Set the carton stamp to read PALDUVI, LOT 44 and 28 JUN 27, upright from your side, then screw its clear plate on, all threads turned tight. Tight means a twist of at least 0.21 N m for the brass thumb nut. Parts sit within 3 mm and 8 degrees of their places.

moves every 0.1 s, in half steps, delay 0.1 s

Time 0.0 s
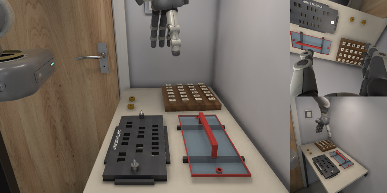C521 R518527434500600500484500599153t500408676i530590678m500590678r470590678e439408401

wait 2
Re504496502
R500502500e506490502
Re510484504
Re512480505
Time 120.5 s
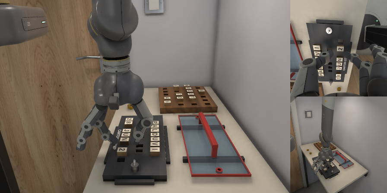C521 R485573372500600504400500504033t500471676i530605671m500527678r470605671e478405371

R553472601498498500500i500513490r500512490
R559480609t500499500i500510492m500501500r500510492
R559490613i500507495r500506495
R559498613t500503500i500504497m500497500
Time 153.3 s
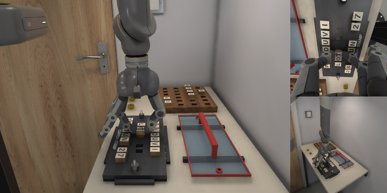C521 R494577389500600500400500504018t500478675i530603674m500519678r470600675e484410388

hold
R500502500
R500504500t500511496i500504497m500483494
Rt500504499i500502499m500494498
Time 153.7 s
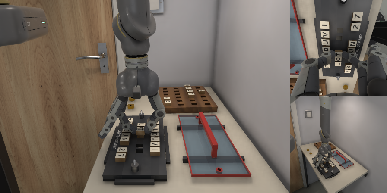C521 R494577389500600500400500504018t500478675i530603674m500519678r470600675e484410388

R500502500t500499500i500501500m500501500
Rt500498500m500502500
Rt500496500m500502500
Ri500499500
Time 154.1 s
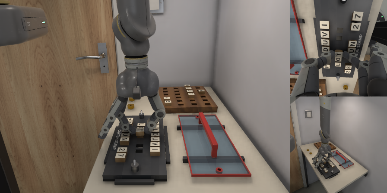C521 R494578389500600500400500504022t500477675i530603674m500522678r470600675e484410389

Ri500504498m500502500r500505497
Rt500496501i500503499
Rt500495501i500501500m500503500r500504498
Ri500502499
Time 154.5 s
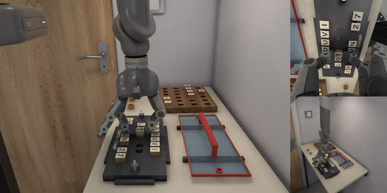C521 R494578389500600500400500504023t500477675i530606672m500522678r470603673e484410389

R502500500t500494501
R502492500m500503500
R502484502t500489502i500504497m500508501r500503498
R505474514i500508494m500506500r500510493
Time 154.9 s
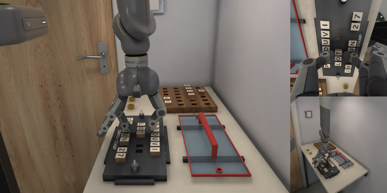C521 R494576389500600500400500504028t500473675i530606672m500525677r470604672e483409388

R513466531i500514489m500503500r500511492
R521466557t500499500r500512491
R530470579t500502500i500511491r500512491e487486519
R540476594i500507494e495494532
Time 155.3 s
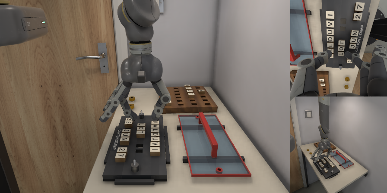C521 R499568401500600500400500504039t500467676i530614666m500529678r470618662e479404388

R539484602i500506495r500506495
R541492604
R541498604500498500500t500505500i500511491m500497501
R541500604t500503499i500509492m500497499
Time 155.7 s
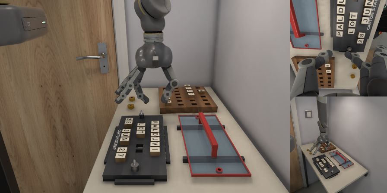C521 R507566421500600500400500504037t500469676i530615665m500529678r470624658e479405394

R541502602t500508498i500505496m500489497r500497502
R540508596t500502499i500504496m500497499r500500499
R534514586t500507498i500502498m500491498r500497502
R525520563t500498501i500504496m500504502r500503498
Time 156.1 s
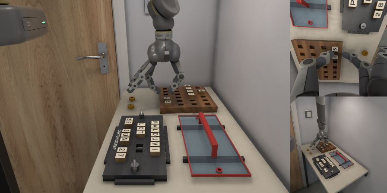C521 R516568443500600499400500503025t500474675i530621660m500522676r470622659e483412404

R516524539t500503499i500502498m500496499r500500501
R507522516t500497501i500505496m500505502r500502498
R502516504t500498501i500503497
Ri500505496
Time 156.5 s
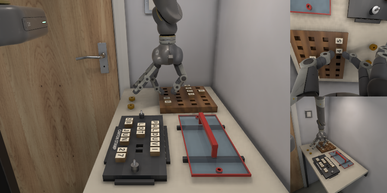C521 R519573451500600500400500503026t500474675i530621661m500523677r470621660e487419411

Ri500505496r500505496
Rr500505496
Ri500503497
R500502500
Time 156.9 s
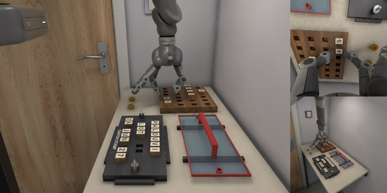C521 R519573451500600500400500503029t500473676i530624657m500525678r470623658e487419411

R498510500
R498518500500498498500
R498520500
R498518500
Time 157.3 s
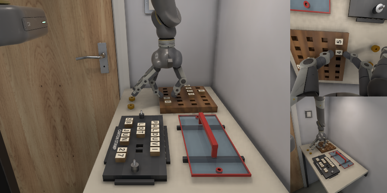C521 R519576451501600500400501502029t500473676i530625657m500525678r470625657e487421412

R500514500
R500510500t500504500m500496500
Rt500505500m500495500
hold
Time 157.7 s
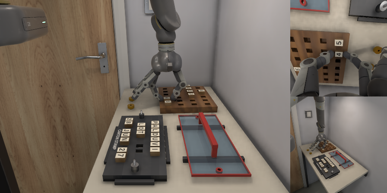C521 R519578451501600500400501502026t500474676i530625657m500524678r470625657e488423413

Rt500505500m500495500
Rt500502499m500495498
Rt500508497i500494505m500487495r500497503
Rt500513495i500493506m500479491r500493506
